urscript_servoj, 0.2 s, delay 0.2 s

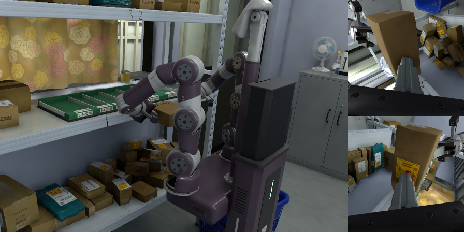R joints 23 -7 4 134 -114 -82 111, 322 -82 533, 21 89 -40, -39 45 80, 0. L joints 21 -3 -4 137 -114 -81 110, 323 73 531, 18 -90 -41, 41 44 -80, 0. Torso joints 429. Base. Camera -564 1040 956, 60 -74 -31, -76 -64 7
servoj([0.4057, -0.1289, 0.0637, 2.3370, -1.9901, -1.4332, 1.9300]) # right
rq_move(255) # right
servoj([0.3617, -0.0454, -0.0667, 2.3924, -1.9913, -1.4171, 1.9177]) # left
rq_move(255) # left
set_torso([0.429])
set_base([0.000, 0.000, 0.0000])

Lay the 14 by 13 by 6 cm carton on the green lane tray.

servoj([0.3878, -0.1321, 0.0831, 2.3418, -1.9756, -1.4188, 1.9158]) # right
servoj([0.3447, -0.0386, -0.0647, 2.4067, -1.9766, -1.4029, 1.9012]) # left
rq_move(254) # left
set_torso([0.472])
set_base([0.000, 0.000, 0.0001])
